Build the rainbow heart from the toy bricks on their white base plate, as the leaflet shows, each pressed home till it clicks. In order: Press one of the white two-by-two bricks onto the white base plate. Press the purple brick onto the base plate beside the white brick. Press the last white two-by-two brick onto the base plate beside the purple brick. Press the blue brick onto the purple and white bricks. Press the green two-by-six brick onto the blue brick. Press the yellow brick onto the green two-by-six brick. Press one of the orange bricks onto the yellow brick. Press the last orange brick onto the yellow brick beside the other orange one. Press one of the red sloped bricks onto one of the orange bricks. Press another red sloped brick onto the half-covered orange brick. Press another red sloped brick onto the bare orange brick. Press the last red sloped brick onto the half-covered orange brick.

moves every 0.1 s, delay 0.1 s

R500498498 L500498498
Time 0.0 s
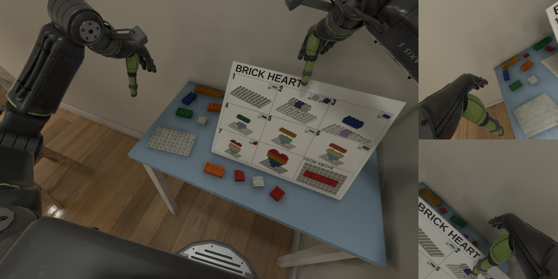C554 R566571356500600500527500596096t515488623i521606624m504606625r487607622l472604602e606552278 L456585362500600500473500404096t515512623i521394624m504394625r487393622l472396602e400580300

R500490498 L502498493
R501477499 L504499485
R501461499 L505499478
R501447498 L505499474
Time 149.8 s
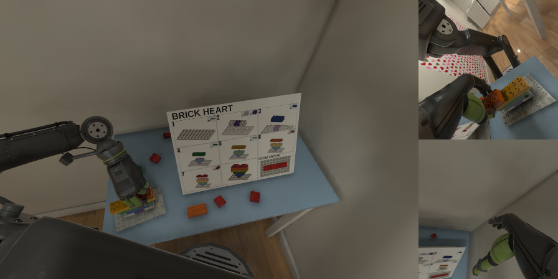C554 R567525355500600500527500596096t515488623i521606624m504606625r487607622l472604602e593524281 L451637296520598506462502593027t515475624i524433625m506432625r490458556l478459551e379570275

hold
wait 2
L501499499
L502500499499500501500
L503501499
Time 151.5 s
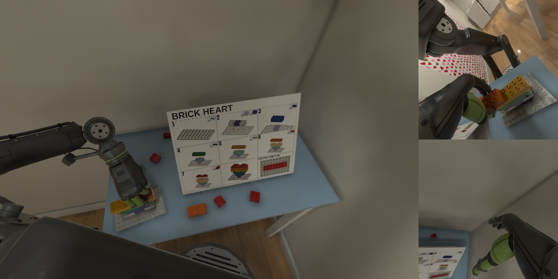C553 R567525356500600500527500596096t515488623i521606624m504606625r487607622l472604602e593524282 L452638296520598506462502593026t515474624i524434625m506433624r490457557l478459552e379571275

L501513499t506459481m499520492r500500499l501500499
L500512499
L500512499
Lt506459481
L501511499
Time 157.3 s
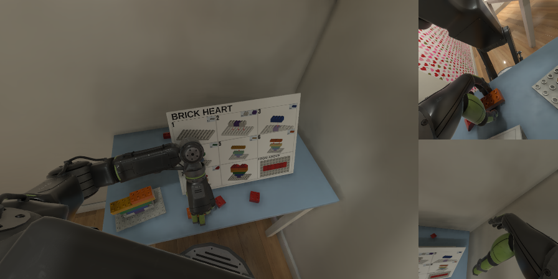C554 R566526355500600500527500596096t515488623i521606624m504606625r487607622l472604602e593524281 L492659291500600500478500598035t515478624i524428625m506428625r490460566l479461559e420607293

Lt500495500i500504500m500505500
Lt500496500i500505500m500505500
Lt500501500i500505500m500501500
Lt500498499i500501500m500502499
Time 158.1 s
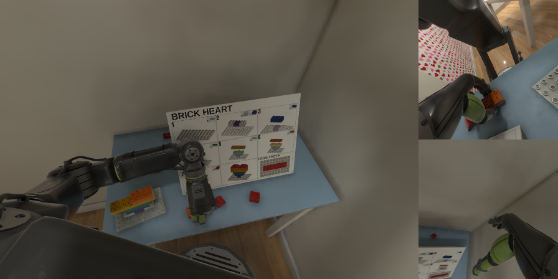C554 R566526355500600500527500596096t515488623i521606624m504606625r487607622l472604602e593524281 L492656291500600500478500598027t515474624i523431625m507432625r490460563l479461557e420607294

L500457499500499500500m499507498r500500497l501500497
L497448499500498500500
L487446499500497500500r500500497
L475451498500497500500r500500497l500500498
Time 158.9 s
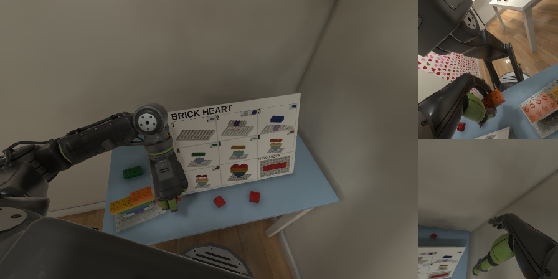C554 R566526355500600500527500596096t515488623i521606624m504606625r487607622l472604602e593524281 L469625290501600500470500595027t515474624i523431625m506433625r490460558l479461553e396588290

L442500498500497501500
L445500498500497500500t500488497r500499499l500499499
L451502498500498500500
L460505499500499501500
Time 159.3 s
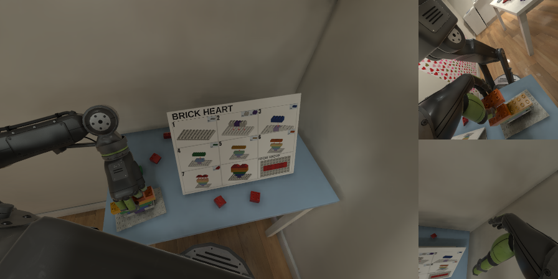C554 R567526355500600500527500596096t515488623i521606624m504606625r487607622l472604602e593524282 L445626290501600500466500594027t515474624i523431625m506432625r490459557l478459551e378566276

L472509499i500506498r500498499l500499499
L484512499
L494508499
L499501499
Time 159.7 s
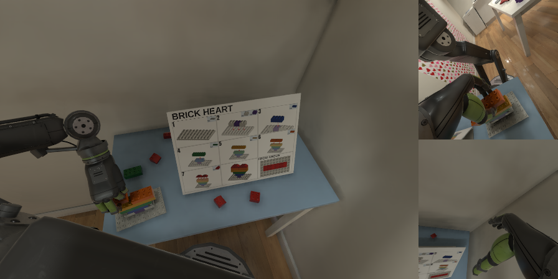C554 R567526356500600500527500596096t515488623i521606624m504606625r487607622l472604602e593524282 L436631290500600500466500594027t515474624i524432625m506432625r490457556l478458550e376559273

hold
hold
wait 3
L502499499
hold
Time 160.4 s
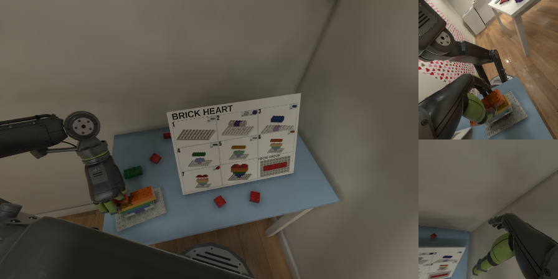C554 R567526356500600500527500596096t515488623i521606624m504606625r487607622l472604602e593524282 L436630290500600500466500594027t515474624i524432625m506432625r490457556l478458550e376559273

L501499498
hold
hold
hold
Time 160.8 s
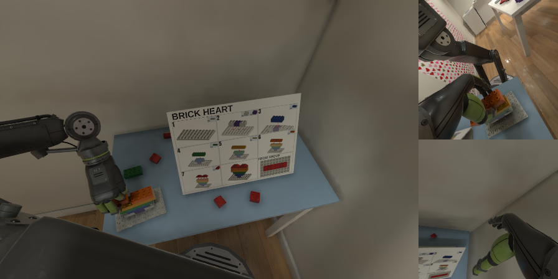C554 R567526355500600500527500596096t515488623i521606624m504606625r487607622l472604602e593524282 L436631290500600500466500594027t515474624i524432625m506432625r490457556l478458550e376559273

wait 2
L500505500
L500512502499502500500
L501513501
L501511499
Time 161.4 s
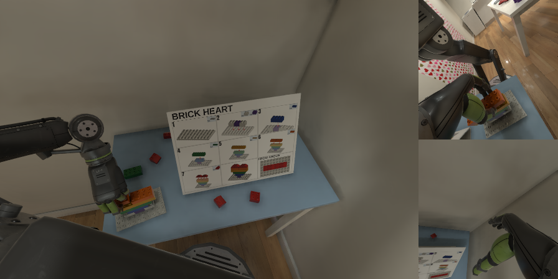C554 R567526356500600500527500596096t515488623i521606624m504606625r487607622l472604602e593524282 L436635291500600499467501594027t515474624i524432625m506432625r490457556l478458550e377563274

L501506499
L501500499500500500500
L501498499
hold
hold
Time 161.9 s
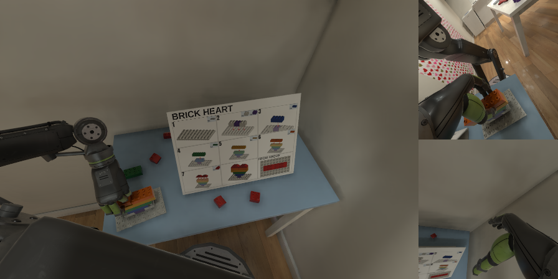C554 R567526355500600500527500596096t515488623i521606624m504606625r487607622l472604602e593524281 L436636291500600498467502594027t515474624i524432625m506432625r490457556l478458550e377564274

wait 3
L501500498
L502501498
L502501498
L502501499
L501501499
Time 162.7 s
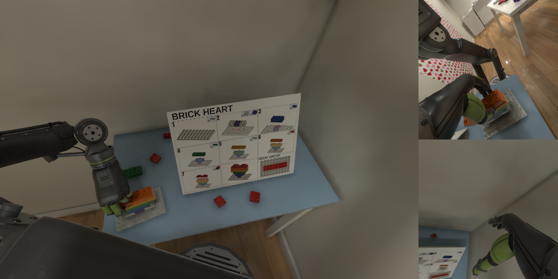C554 R567526355500600500527500596096t515488623i521606624m504606625r487607622l472604602e593524282 L437637291500600498467502595027t515474624i524432625m506432625r490457556l478458550e377565274

L501502499
hold
hold
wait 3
L500505499t502477493i498510497m500511496r500500501l501500501
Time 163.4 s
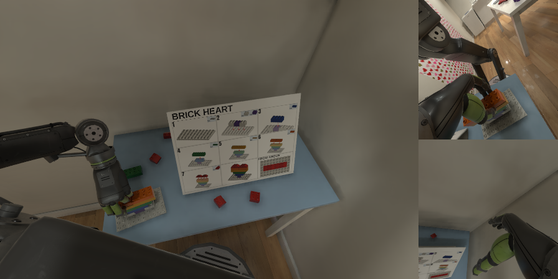C554 R567526356500600500527500596096t515488623i521606624m504606625r487607622l472604602e593524282 L437638291500600498467502595027t515474624i524432625m506433625r490457556l478458550e377565274

L500508499t504463485i497518495m500518493
L500511499t505459481i497520493m499520491
L500513499t505459480m499520491
L500512499r500500499
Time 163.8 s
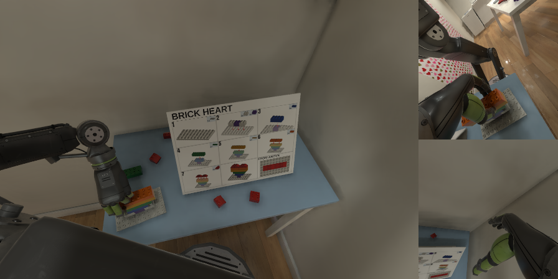C553 R566526356500600500527500596096t515488623i521606624m504606625r487607622l472604602e593524282 L437639291500600498467502595025t515473623i523433624m506433624r490457557l479458551e377566275

L501512499
L500512499
L500511499
L500505499
L500500499
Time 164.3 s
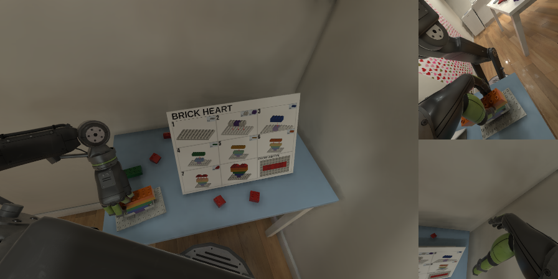C553 R567526356500600500527500596096t515488623i521606624m504606625r487607622l472604602e593524282 L437639291500600498467502595025t515473623i523433624m507434624r490457556l479458551e377566275

L500499499
hold
hold
hold
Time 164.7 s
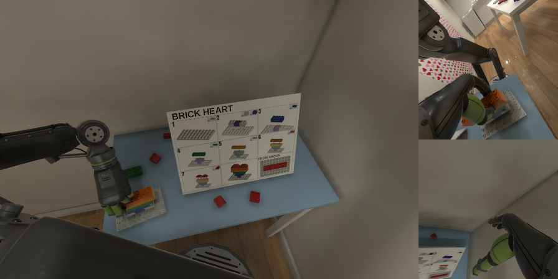C554 R566526356500600500527500596096t515488623i521606624m504606625r487607622l472604602e593524282 L437639291500600498467502594025t515473623i523433624m507433624r490457556l479458551e378566274

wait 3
Lt502478493i499510497m499511496
L501499498t500501500i500501500m500501500
Lt500502500i500498500m500498500
L500499499t500503500i500496500m500496500
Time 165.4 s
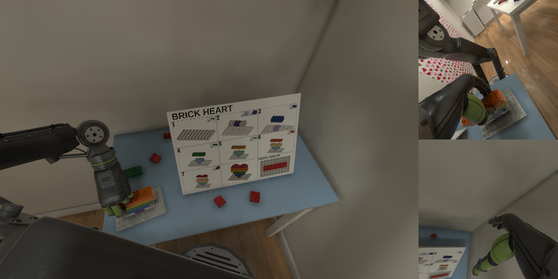C554 R567526356500600500527500596096t515488623i521606624m504606625r487607622l472604602e593524282 L437639291500600498467502595029t515476624i523432625m507432624r490457556l479458551e378566274

Lt500510499i500489500m500489500r500501502l500501501
L501496499t500513500i500487500m500487500r500502504l500502504
L501484499t500508501i501493501m500492501r500501503l500501503
L501471501500498500500r500501506l500501506
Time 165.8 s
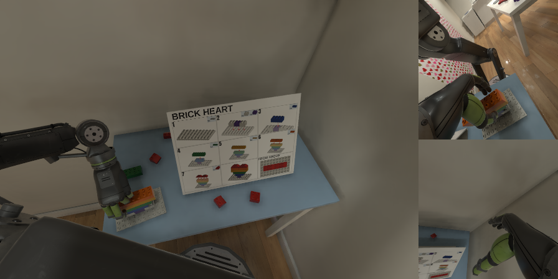C554 R567526355500600500527500596096t515488623i521606624m504606625r487607622l472604602e593524281 L437636291500600498467502595052t515487624i523420625m507420625r490459560l478460554e377564274

L504460511500491499500t500499501m499501501
L507459523501484498500r500501505
L510478539502478498500
L513501551502474497500l501500501
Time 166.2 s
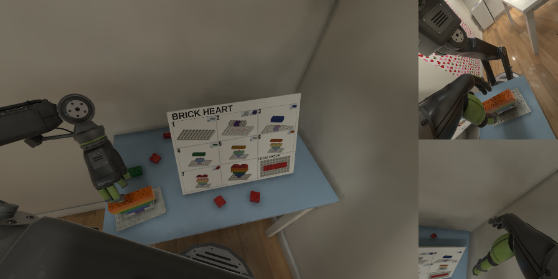C553 R567526356500600500527500596096t515488623i521606624m504606625r487607622l472604602e593524282 L440622301502600500448501585051t515486625i524421625m506421626r490460565l478460559e377560275

L515515556503471497500
L515521556503470498500e512528514
L515522554504469498500
L516522554505468498500
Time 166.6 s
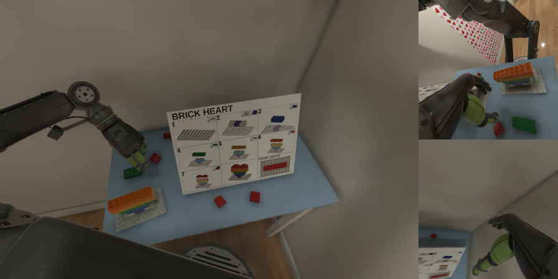C554 R567526355500600500527500596096t515488623i521606624m504606625r487607622l472604602e593524281 L446630326505600505416501554050t515486625i524421625m506421626r490460566l479461559e382572280

L516522554505469499500
L515522554505470499500
L515522554505472500500
L515522553505475500500
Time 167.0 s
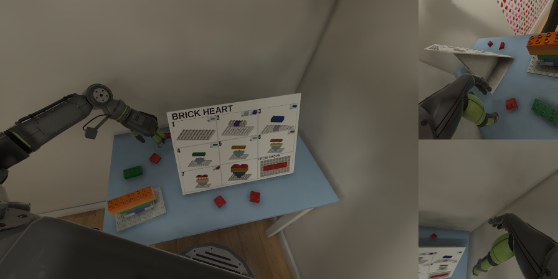C554 R567525355500600500527500596096t515488623i521606624m504606625r487607622l472604602e593524281 L453640351502599513401500512050t515486625i524421625m506421626r490460566l479461559e391583287

L513520546504480500500
L511518538503484501500
L508517527503490501500
L506515516502496501500
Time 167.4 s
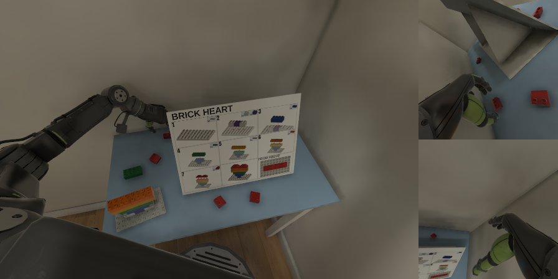C554 R566526355500600500527500596096t515488623i521606624m504606625r487607622l472604602e593524281 L458648368498599516401500488050t515486625i524421625m506421626r490460566l479461559e401591293

L503509507
hold
hold
hold
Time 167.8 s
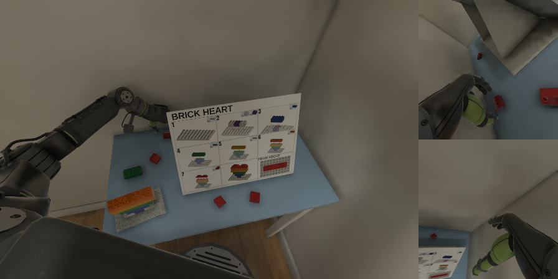C554 R566525355500600500527500596096t515488623i521606624m504606625r487607622l472604602e593524281 L458651370498599517401500487050t515486625i524421625m506421626r490460566l479461559e403592295

L501499499
hold
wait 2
L500508499t501495500i500502500m500503500
L500518500t501481497i499509499m500509498r500500498l500500499
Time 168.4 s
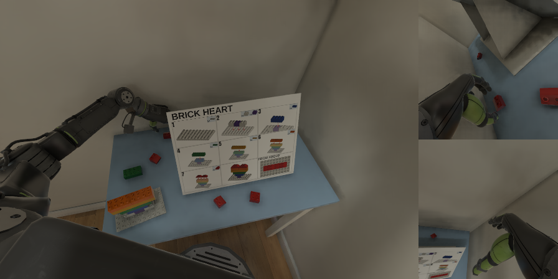C554 R566525355500600500527500596096t515488623i521606624m504606625r487607622l472604602e593524281 L458652370497598517401500487049t515485625i524421625m506422626r490460566l479461559e404593295

L501519499t501493499i500504500m500504499r499500500l500501500
L501514499t501479495i499512498m500511497r500500498l500500498
L500507499t499508501i500498500m500497501r500500501l500500501
hold
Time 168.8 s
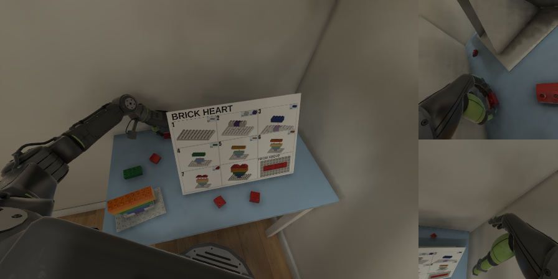C554 R566526355500600500527500596096t515488623i521606624m504606625r487607622l472604602e593524281 L458659370498599517401500487028t516472623i523429625m506429624r490460564l479461558e406595295

Lt499512502i501495501m500495502r500500502
L501499499t500505501
Lt500495500i500504500m500505500
L501499499i500505500
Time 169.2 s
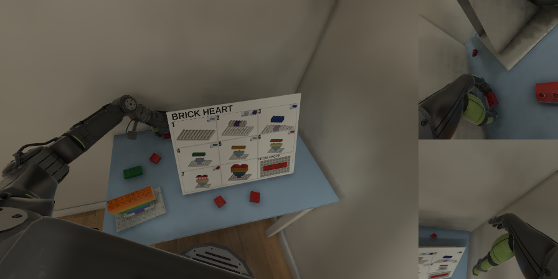C554 R566526355500600500527500596096t515488623i521606624m504606625r487607622l472604602e593524281 L458659370498599517401500487042t515482625i524425625m506425626r490460566l479461560e406595295

L501500499t500493500i500505500m500506500
Lt500495500i500505500m500506500
Lt500496500i500505500m500506500
L499500498500500500500t500501500i500506500m500501500
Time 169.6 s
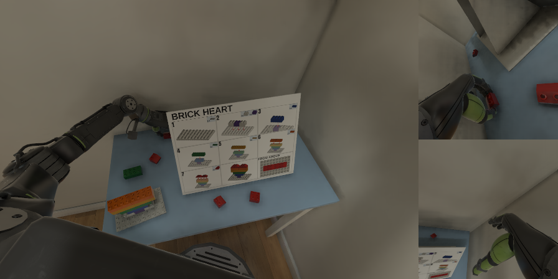C554 R566525355500600500527500596096t515488623i521606624m504606625r487607622l472604602e593524281 L458659370498598517401500487029t515475625i524430626m506432626r490460566l479461560e407595295

Li500506500m500500499
Lt501495499i500502499m500503498
L500498498t501488498i499503499m500506498r500500498l500500498
L500487494t502484496i499504498m500508498r500500497
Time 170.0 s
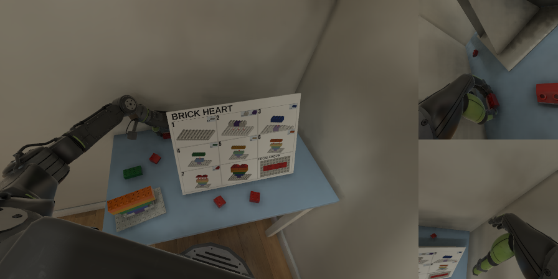C554 R566526355500600500527500596096t515488623i521606624m504606625r487607622l472604602e593524281 L458659370498599517401500487028t515476625i524432625m506433625r490460566l479461559e406595295

L500474487501503500500i499506498l501500497e484487496
L499468470501512500500r500500497
L499467454500520500500t500487497r500500497l501499497
L499470445499527500500r500500497
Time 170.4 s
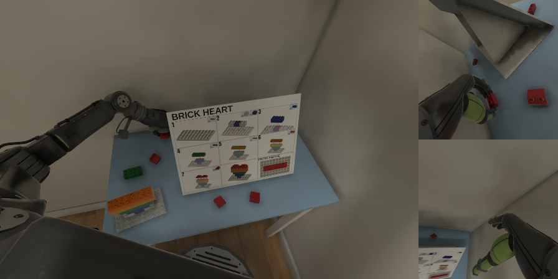C554 R566526355500600500527500596096t515488623i521606624m504606625r487607622l472604602e593524281 L458647358501598518400500503027t515474624i524432625m506433625r490460562l479460556e396589289

L498473443499531500500r500500497l500500498
L498477445499532500500r500500497l500500498
L498478447500533500500
L499478448500534500500r500499498l500499498
